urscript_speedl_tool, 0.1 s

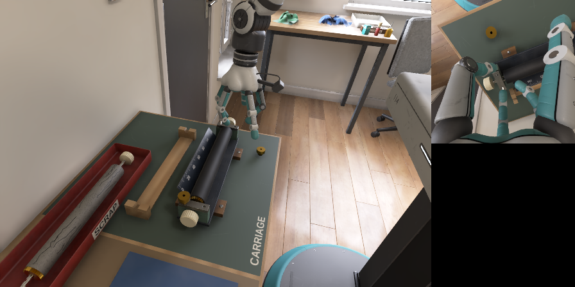R 74 398 625, -5 99 -13, -100 -5 -1, 51, tips 0 -33 145, 105 -34 136, 19 26 145, -20 28 145, -105 -34 136. Base. Camera 495, 3 61 79, 100 -4 0

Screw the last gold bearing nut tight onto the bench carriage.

speedl(in_tool([0.049, -0.117, 0.002, 0.05, -0.27, -0.04]), a=5)
rq_move(177)
set_thumb([0.000, 0.012, -0.004])
set_index([0.000, 0.000, 0.000])
set_middle([-0.012, -0.013, -0.005])
set_ring([0.003, -0.015, -0.006])
set_little([0.000, 0.000, 0.000])
set_base([0.000, 0.000, 0.00])
